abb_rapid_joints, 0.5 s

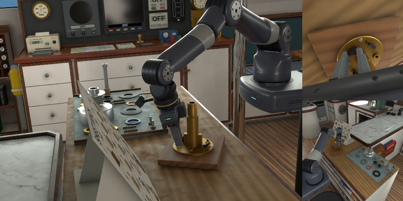R joints -35 74 35 3 87 52, 539 348 916, -25 -11 -96, -28 -94 18, 19. Torso joints 581. Base. Camera 792 1355 1368, -17 -94 -30, -98 19 -6
MoveAbsJ [-34.8,73.9,34.6,3.1,87.3,51.8], vmax, fine, tool0;
g_MoveTo 18.8;
Set_torso [580.9];
Set_base [0.0,0.0,0.0];

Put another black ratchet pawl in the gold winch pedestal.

MoveAbsJ [-31.4,69.9,43.5,11.5,77.7,44.2], vmax, fine, tool0;
g_MoveTo 12.8;
Set_base [0.2,-0.1,0.0];
